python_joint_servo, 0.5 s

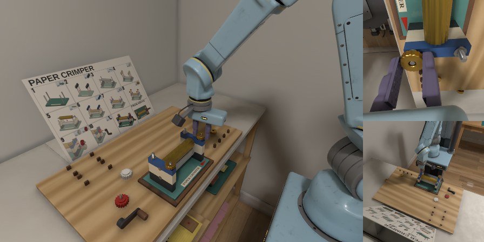R joints -31 21 -29 123 4 45 61, 453 50 936, 0 0 -100, 99 16 0, 27. Torso joints 478. Camera 207 479 1277, 50 -69 -52, -81 -59 2
arm.servo_j([-0.539, 0.366, -0.501, 2.155, 0.066, 0.791, 1.061])
arm.gripper.move(0.027)
torso.move(0.478)

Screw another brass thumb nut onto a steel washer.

arm.servo_j([-0.761, 0.430, -0.831, 2.176, 0.262, 0.844, 1.981])
arm.gripper.move(0.000)
